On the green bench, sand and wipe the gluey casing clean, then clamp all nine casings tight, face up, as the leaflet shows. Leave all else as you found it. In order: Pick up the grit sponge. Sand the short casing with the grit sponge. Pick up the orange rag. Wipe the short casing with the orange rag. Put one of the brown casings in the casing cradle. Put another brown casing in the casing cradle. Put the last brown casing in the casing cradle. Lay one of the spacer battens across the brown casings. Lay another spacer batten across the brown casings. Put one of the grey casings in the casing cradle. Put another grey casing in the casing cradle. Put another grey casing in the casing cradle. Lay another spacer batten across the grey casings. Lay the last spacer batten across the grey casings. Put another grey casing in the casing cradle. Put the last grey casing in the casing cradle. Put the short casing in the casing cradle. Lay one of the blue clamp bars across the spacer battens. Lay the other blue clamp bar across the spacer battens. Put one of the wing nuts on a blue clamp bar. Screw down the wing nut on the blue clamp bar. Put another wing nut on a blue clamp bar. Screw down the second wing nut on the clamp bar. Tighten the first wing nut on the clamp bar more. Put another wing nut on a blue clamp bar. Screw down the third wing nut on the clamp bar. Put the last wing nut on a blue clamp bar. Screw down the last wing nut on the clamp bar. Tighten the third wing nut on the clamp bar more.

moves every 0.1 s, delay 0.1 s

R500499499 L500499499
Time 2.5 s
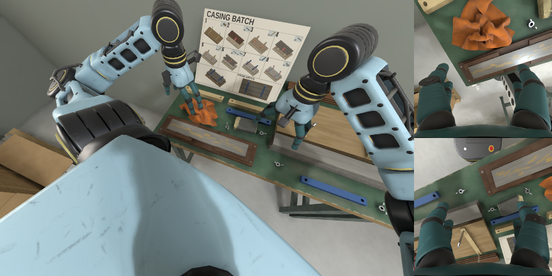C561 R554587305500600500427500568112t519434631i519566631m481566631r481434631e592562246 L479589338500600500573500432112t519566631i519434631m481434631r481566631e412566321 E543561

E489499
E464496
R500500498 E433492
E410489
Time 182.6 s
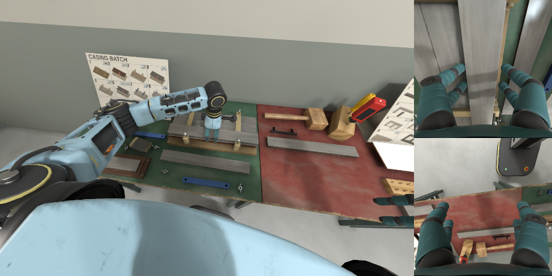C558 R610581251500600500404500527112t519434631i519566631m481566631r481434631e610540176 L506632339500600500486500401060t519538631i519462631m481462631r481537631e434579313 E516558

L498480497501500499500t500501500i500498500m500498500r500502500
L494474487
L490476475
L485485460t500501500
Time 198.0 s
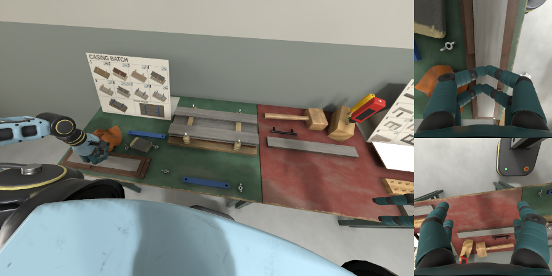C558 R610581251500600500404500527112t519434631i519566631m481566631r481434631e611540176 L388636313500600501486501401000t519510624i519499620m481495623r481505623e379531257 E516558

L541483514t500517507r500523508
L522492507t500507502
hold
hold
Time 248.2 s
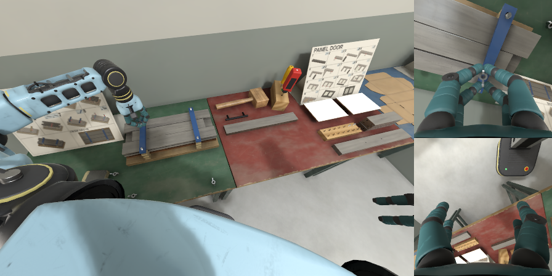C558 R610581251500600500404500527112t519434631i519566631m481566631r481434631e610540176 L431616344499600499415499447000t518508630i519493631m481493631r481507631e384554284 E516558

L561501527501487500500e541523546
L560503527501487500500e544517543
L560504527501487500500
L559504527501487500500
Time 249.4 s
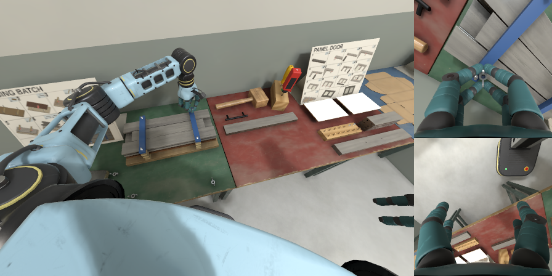C558 R610581251500600500404500527112t519434631i519566631m481566631r481434631e610540175 L480620367500600499439499421000t518508630i519493631m481493631r481507631e424567315 E516558

hold
hold
hold
hold
hold
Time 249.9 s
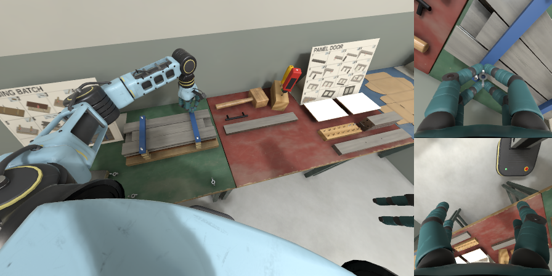C558 R610581251500600500404500527112t519434631i519566631m481566631r481434631e610540175 L480620367500600500439500421000t518508630i519493631m481493631r481507631e424567315 E516558

hold
hold
hold
L498499499
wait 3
L498500506
L497501512
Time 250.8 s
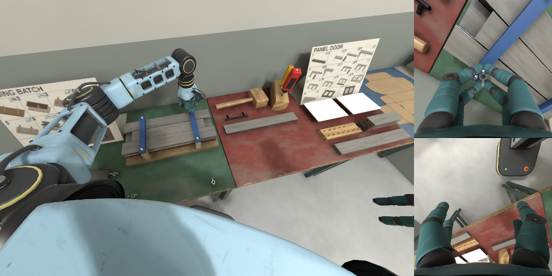C558 R610581251500600500404500527112t519434631i519566631m481566631r481434631e610540175 L480620367500600500439500421000t518508630i519493631m481493631r481507631e424567315 E516558

L497502516
L497503514
L497504509500500500500
L498505504
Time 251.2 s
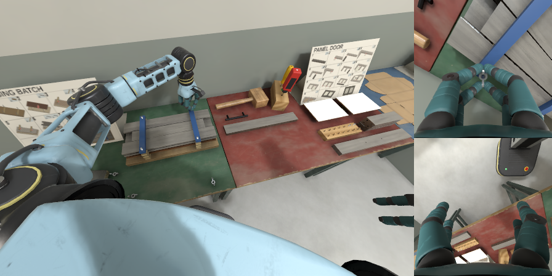C558 R610581251500600500404500527112t519434631i519566631m481566631r481434631e610540175 L479621372500600500439500421000t518508630i519493631m481493631r481507631e427567316 E516558

L499506501
L499506500
L499505499i501515492m501516492r501485492
Li501515492m501516492r501485492
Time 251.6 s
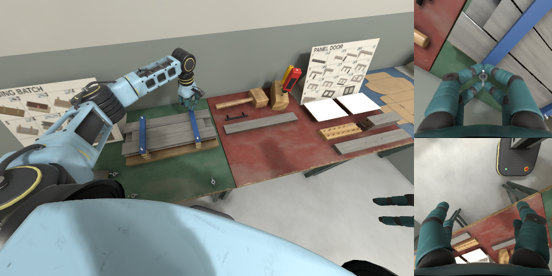C558 R610581251500600500404500527112t519434631i519566631m481566631r481434631e610540175 L479623373500600500439499421000t518508630i519493631m481493631r481507631e428567316 E516558

Lt499492496i501515492m501516492r501484492
Li501515492m501516492r501484492
Li501515492m501516492r501485492
Lt500494497i501511494m501512494r501488494
Lt500498499i500504498m500504498r500496498
Lt500501500i500499500m500499500r500501500
Lt500503500i500497500m500497500r500503500
Lt500504500i500496500m500496500r500504500
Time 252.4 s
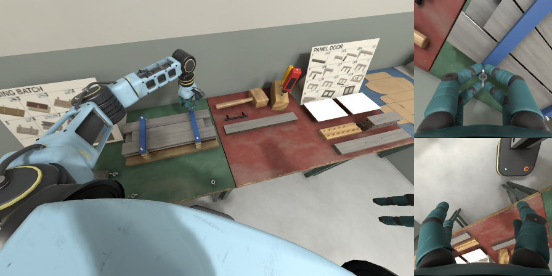C558 R610581251500600500404500527112t519434631i519566631m481566631r481434631e610540175 L479624373500600500439500421001t518509630i519492631m481491631r481508631e428568316 E516558

hold
Lt500501500
Lt500501500i500497500m500498500r500503500
L500498499t500501501m500498500
L499492499
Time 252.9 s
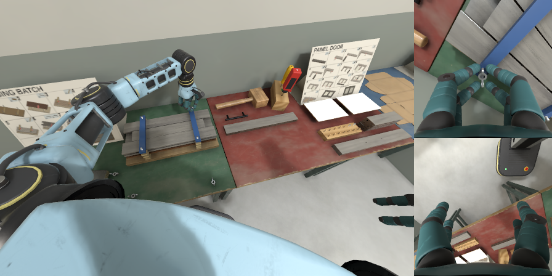C558 R610581251500600500404500527112t519434631i519566631m481566631r481434631e610540175 L479624373500600500439500421009t518512630i519488631m481487631r481513631e428568316 E516558

L499486499t501497501i500504500m500505500r500495500
L499484499504500504500t501496500m500505500r500495500
L500485501508500510500t501495500m500505500
L497488510511500514500t500495500i500504500m500505500r500495500
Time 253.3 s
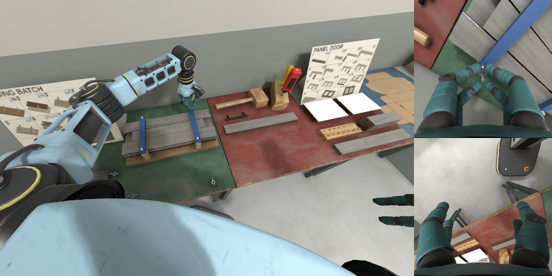C558 R610581251500600500404500527112t519434631i519566631m481566631r481434631e610540175 L479620373497600502439500421004t519510631i519490631m481490631r481510631e427566316 E516558

L493491520512500515500t500495500i500504500m500505500r500495500
L492494522512500515500i500504500
L494497518511500514500t500498499i500502499m500503499r500498499
L504504509508500510500t500493497i500510496m500511495r500490495
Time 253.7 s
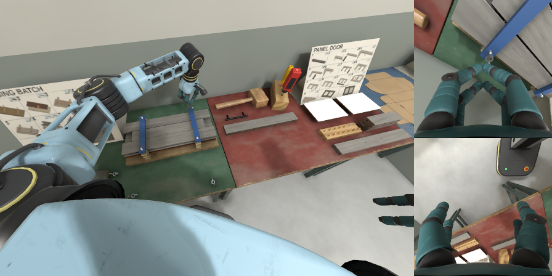C558 R610581251500600500404500527112t519434631i519566631m481566631r481434631e610540175 L476617379480597515439500421000t519506631i519492631m481493632r481507632e431564318 E516558

L513511500t500496498i500506498m500507497r500494497
L516513489502500502500e510502501
L512509481i500505498e499503499
L501504474
